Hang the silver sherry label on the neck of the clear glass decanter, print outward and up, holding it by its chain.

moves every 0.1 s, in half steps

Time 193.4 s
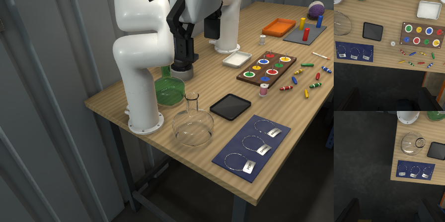C537 R511556368500600500558500582089e474517464 L583553448500600500558500582089e567510551

R500500500500500500490
R507508507500494500500
R518518517500488500481
R532534528500478500500
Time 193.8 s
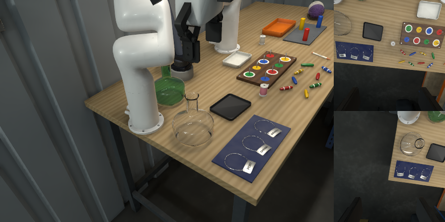C537 R514559371500600500553500585080e474517465 L583553448500600500558500582089e567510551

R542548538500468500477
R550558548500462500500
R550560548500462500484
R549562545500462500500
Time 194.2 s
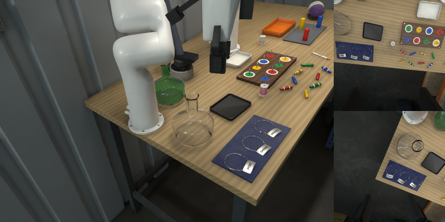C537 R524571380499600500527500596053e469520469 L583553448500600500558500582089e567510551

R548562544498462499484
R546564543498462499500
R546566543501462498484
R543570541501462498500
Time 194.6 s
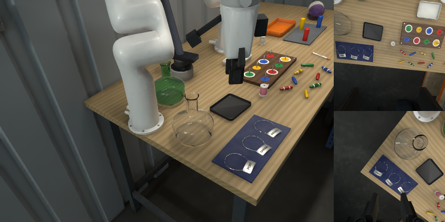C537 R534585389499600501499499600033e465520470 L583553448500600500558500582089e567510551

R541568540498462499485
R539574538500462500500
R537576535501462498500
R534578532501462498500
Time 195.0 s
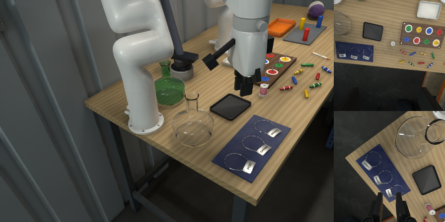C537 R542601397499600501471499596022e463518466 L583553448500600500558500582089e567510551

R532580528499462497500
R525584524499462497500
R519586518498462499500
R514576512498466499500
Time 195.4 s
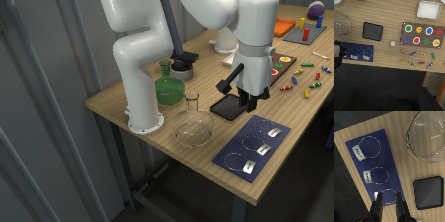C537 R547616402499600500448499585022e467514457 L583553448500600500558500582089e567510551

R507560507499474497500
R503536502499484497500
R500516500
hold
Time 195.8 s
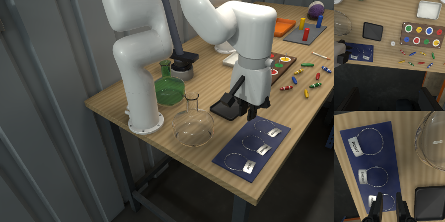C537 R548625403500600500437500578022e470511451 L583553448500600500558500582089e567510551

hold
R501498498
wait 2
R502498497
hold
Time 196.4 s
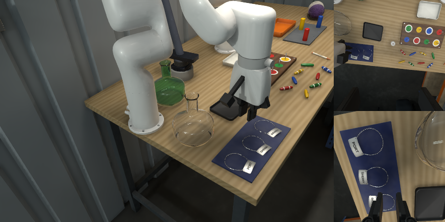C537 R548625402500600500437500578022e470511451 L583553448500600500558500582089e567510551

hold
R500504500
R498514499
R498526499
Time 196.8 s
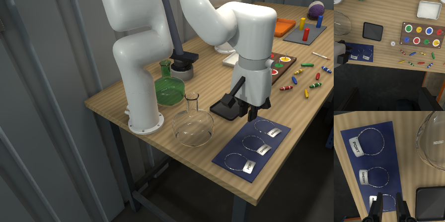C537 R548626402500600500437500578022e471511450 L583553448500600500558500582089e567510551

R499542497
R501552496500502500500
R498560496
R499558497
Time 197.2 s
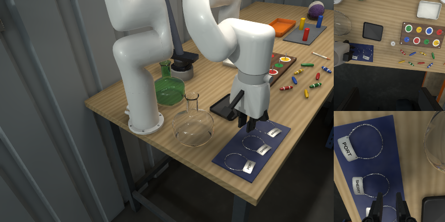C537 R548637401499600500438499578022e477510439 L583553448500600500558500582089e567510551

R498548499498502499500
R500534500
R503524499
R500518500
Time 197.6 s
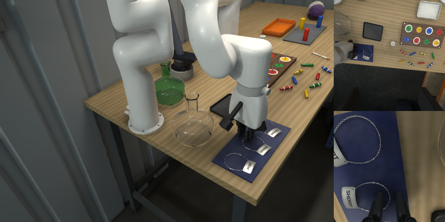C537 R548645401500600500439500579022e482510427 L583553448500600500558500582089e567510551

hold
hold
hold
R499504502500500500490
R499504502500500500490
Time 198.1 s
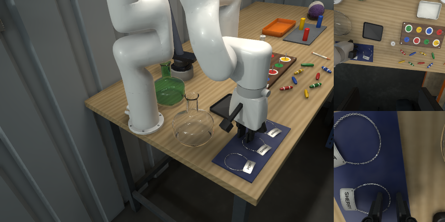C537 R548645401500600500439500579022e482510426 L583553448500600500558500582089e567510551

R500504500500500500490
R499504502500500500490
R499504502500500500493
R497504501500500500495
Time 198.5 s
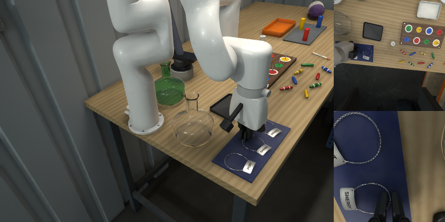C537 R548645401500600500439500579009e482510426 L583553448500600500558500582089e567510551

R497504501500500500494
hold
hold
hold
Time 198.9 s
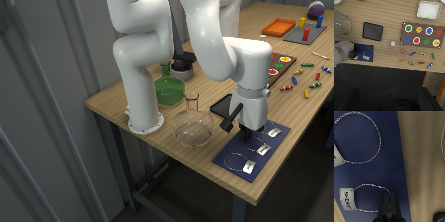C537 R548645401500600500438500579001e482510426 L583553448500600500558500582089e567510551

hold
hold
R498496499
R499484497
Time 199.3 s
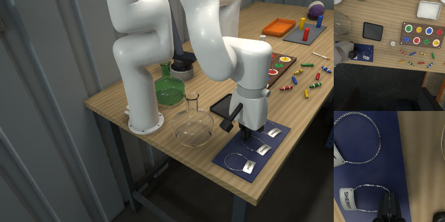C537 R548645401500600500439500579000e482510426 L583553448500600500558500582089e567510551

R504468493
R511454488
R516450480
R525452471
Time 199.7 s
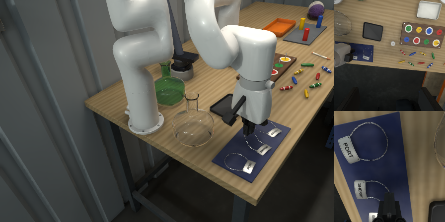C537 R550637399500600500439500579000e479509436 L583553448500600500558500582089e567510551

R527460467
R526466465
R524470468
R521472473
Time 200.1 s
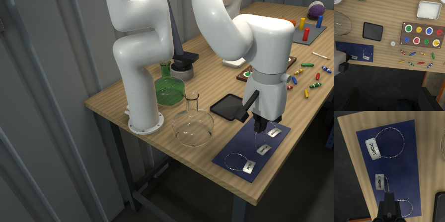C537 R555629392500600500438500579000e479509434 L583553448500600500558500582089e567510551

R515470481
R508470488
R505464496e496502531
R501462503
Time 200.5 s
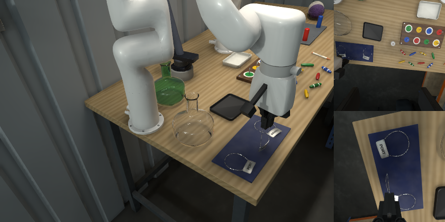C537 R557623389500600500439500579000e478509436 L583553448500600500558500582089e567510551

R498458503502500501500
R494458501505500503500
R487450501508500506500
R471438507512500511500
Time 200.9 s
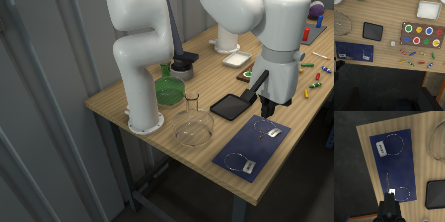C537 R556613390498600503439496579000e476510443 L583553448500600500558500582089e567510551

R456432511514500512500
R439440515515500513500
R426454517515500513500
R420466519515500513500
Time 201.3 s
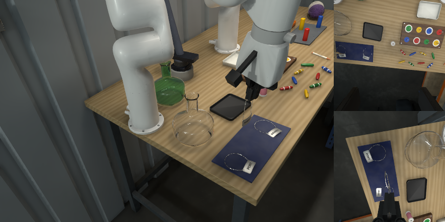C537 R544600392490599512439484578000e472512452 L583553448500600500558500582089e567510551

R414478520517500514500
R412484520517500514500
R419490520515500513500
R429494515512500511500
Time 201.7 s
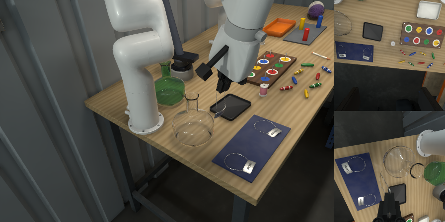C537 R527596397482596523441471575000e467515459 L583553448500600500558500582089e567510551

R443498513511500509500
R457498510508500506500
R474500507
R489500502502500504500
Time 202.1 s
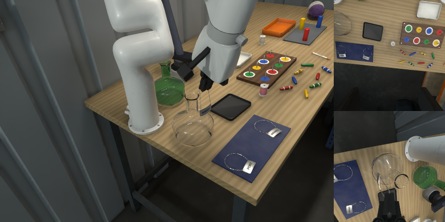C537 R517596399479594528442465574000e466516463 L583553448500600500558500582089e567510551

hold
R500502500
hold
hold
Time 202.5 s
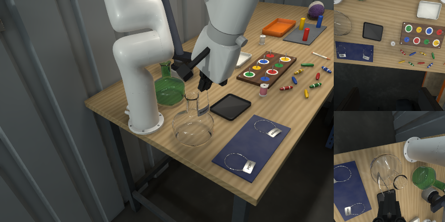C537 R517596399478593528443464574000e466516462 L583553448500600500558500582089e567510551

hold
R499500502
hold
hold
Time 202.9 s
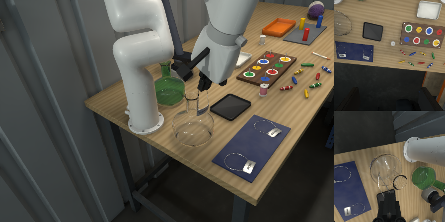C537 R517596399477593528443464574000e466516462 L583553448500600500558500582089e567510551

hold
hold
hold
hold
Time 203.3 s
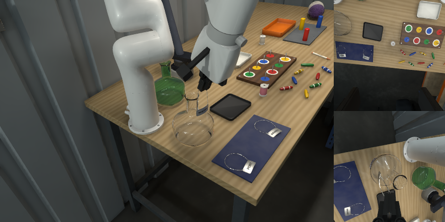C537 R517596399478593528443464574000e466516462 L583553448500600500558500582089e567510551

hold
R500502500
hold
hold
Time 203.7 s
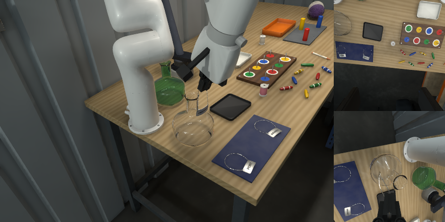C537 R517596399478593528443464574000e466516462 L583553448500600500558500582089e567510551

hold
hold
hold
hold
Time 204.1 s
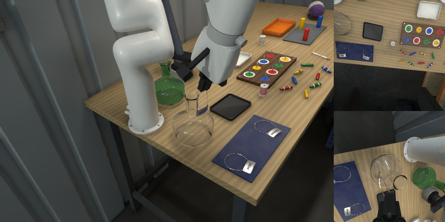C537 R517596399478593528443464574000e466516462 L583553448500600500558500582089e567510551

hold
hold
R499500502
R491500513
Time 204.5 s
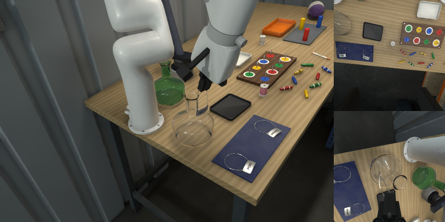C537 R517596399478593528443464574000e466516462 L583553448500600500558500582089e567510551

R480500525499500497500e486522539
R474502531
R470506530498500499500
R467510524
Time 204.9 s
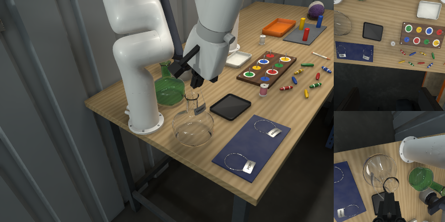C537 R512597405479594527442465574000e462521471 L583553448500600500558500582089e567510551

R468512519498500499500
R471514519
R475516519
R482520524500502500500
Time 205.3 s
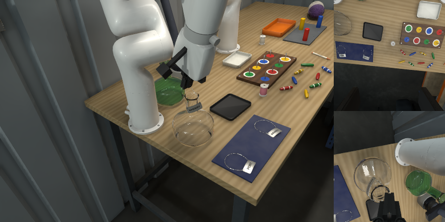C537 R505600409479594527442466574000e457527477 L583553448500600500558500582089e567510551

R490520525498500499500
R502516526498500499500
R509512526498500499500
R515512524
